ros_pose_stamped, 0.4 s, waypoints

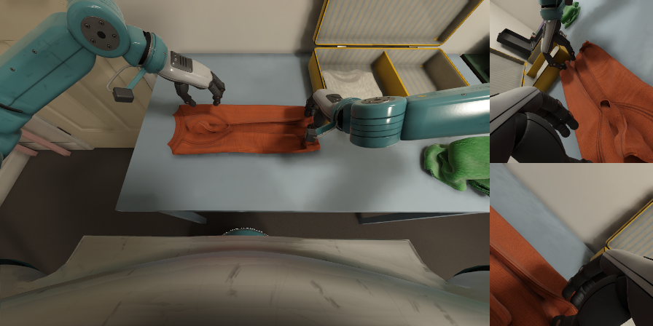R 506 -185 28, 21 1 -98, 98 4 21, 26, tips 15 26 125, 21 67 125, 4 68 126. L 517 112 83, 21 1 -98, -14 99 -2, 44, tips 15 -17 125, 21 -76 125, 4 -77 125. Base. Head 1 66. Camera 194 1 409, 41 0 -91, 1 -100 0
right_pose: {position: {x: 0.5062, y: -0.1853, z: 0.0282}, orientation: {x: 0.689, y: 0.717, z: 0.076, w: 0.073}}
right_gripper: {position: 0.0259}
right_thumb: {thumb_x: 0.0154, thumb_y: 0.0265, thumb_z: 0.1245}
right_index: {index_x: 0.0212, index_y: 0.0671, index_z: 0.1253}
right_middle: {middle_x: 0.0039, middle_y: 0.0676, middle_z: 0.1256}
left_pose: {position: {x: 0.5170, y: 0.1121, z: 0.0835}, orientation: {x: -0.072, y: 0.992, z: -0.004, w: 0.106}}
left_gripper: {position: 0.0441}
left_thumb: {thumb_x: 0.0151, thumb_y: -0.0174, thumb_z: 0.1248}
left_index: {index_x: 0.0213, index_y: -0.0763, index_z: 0.1255}
left_middle: {middle_x: 0.0038, middle_y: -0.0766, middle_z: 0.1252}
base: {forward: 0.0000, left: 0.0000, turn_left: 0.000}
head: {pan: 0.011, tilt: 1.151}

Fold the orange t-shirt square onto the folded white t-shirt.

right_pose: {position: {x: 0.5030, y: -0.1857, z: 0.0480}, orientation: {x: 0.641, y: 0.764, z: 0.044, w: 0.048}}
right_gripper: {position: 0.0277}
right_thumb: {thumb_x: 0.0154, thumb_y: 0.0255, thumb_z: 0.1245}
right_index: {index_x: 0.0212, index_y: 0.0681, index_z: 0.1253}
right_middle: {middle_x: 0.0039, middle_y: 0.0685, middle_z: 0.1256}
left_pose: {position: {x: 0.5279, y: 0.1053, z: 0.0535}, orientation: {x: -0.027, y: 0.996, z: 0.001, w: 0.089}}
left_gripper: {position: 0.0437}
left_thumb: {thumb_x: 0.0145, thumb_y: -0.0172, thumb_z: 0.1250}
left_index: {index_x: 0.0212, index_y: -0.0758, index_z: 0.1259}
left_middle: {middle_x: 0.0038, middle_y: -0.0767, middle_z: 0.1252}
base: {forward: 0.0000, left: -0.0002, turn_left: 0.000}
